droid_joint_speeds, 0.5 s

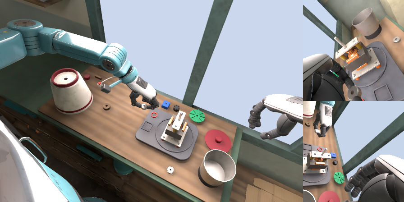R joints 125 63 -110 87 124 -65 -38, 527 -320 296, 0 0 -100, 55 83 0, 17, tips 15 31 124, 24 62 126, 7 63 125. L joints 84 31 -87 101 72 -52 10, 490 17 126, 0 -1 -100, -46 89 -1, 9, tips 18 -30 106, 18 -63 108, 6 -45 63. Torso joints 296. Base. Camera 165 -236 657, 53 37 -76, 63 -78 7

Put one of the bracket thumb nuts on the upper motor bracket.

[0.00, 0.00, 0.00, 0.00, 0.00, 0.00, 0.00, 0.82, 0.000, 0.000, 0.000, 0.000, 0.000, 0.000, 0.000, 0.000, 0.000, 0.08, -0.65, 0.04, -0.36, -0.04, -0.13, 0.14, 1.00, 0.000, 0.000, 0.000, 0.000, 0.000, 0.000, 0.000, 0.000, 0.000, -0.001, 0.000, 0.000, 0.000]
